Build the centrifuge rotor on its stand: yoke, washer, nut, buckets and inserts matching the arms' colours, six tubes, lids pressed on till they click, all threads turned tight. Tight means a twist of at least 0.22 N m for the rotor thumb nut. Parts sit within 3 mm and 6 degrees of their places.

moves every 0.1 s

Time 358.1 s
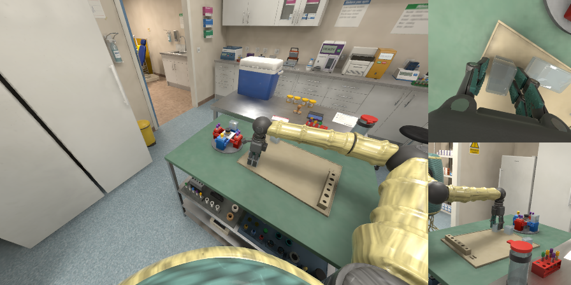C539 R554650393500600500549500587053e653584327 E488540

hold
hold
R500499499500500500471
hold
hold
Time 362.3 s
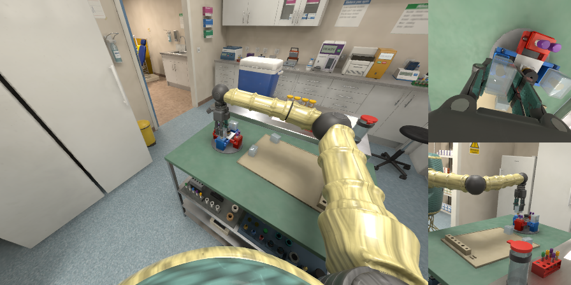C539 R508624428507600502556495583039e606575364 E488540

R493510497503500490500
R496508498502500494500
R499506499
R501504500
R500503500
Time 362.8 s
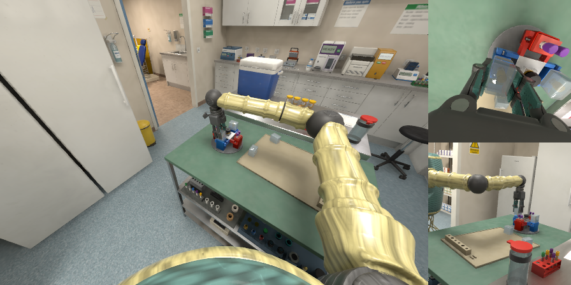C539 R506628427516599504555487582039e602575366 E488540

R501502501
R502500502
R504500502497500502500
R503500502494500504500
R503501503493500505500
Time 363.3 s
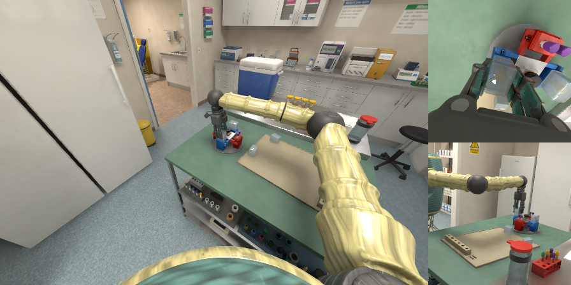C539 R508629428513599500556492583039e603576366 E488540

R502501502494500504500
R501500500496500502500
R499500497499500501500
R500501497502500503500
R501502498503500505500
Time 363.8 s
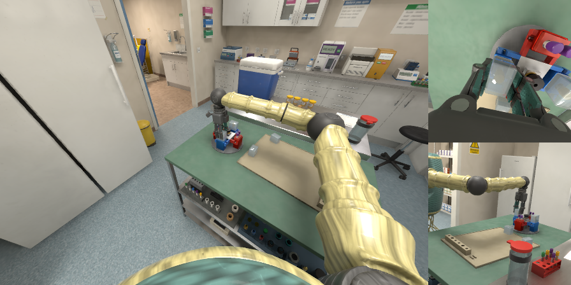C539 R509630428508600495556500583039e604577365 E488540

R502502498504500506500
R502502498504500506500
R500502499e508506496
R498502500e500505500
Re498503501
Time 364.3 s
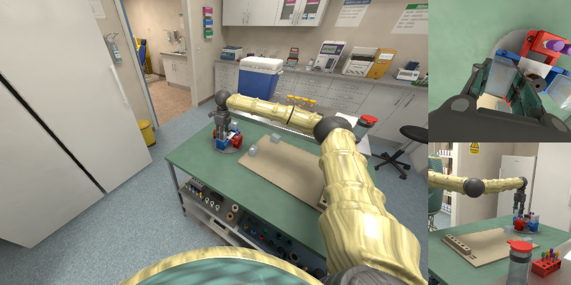C539 R509631428500600500556500583039e609579363 E488540

hold
hold
R500504500
R500509500
R500510500
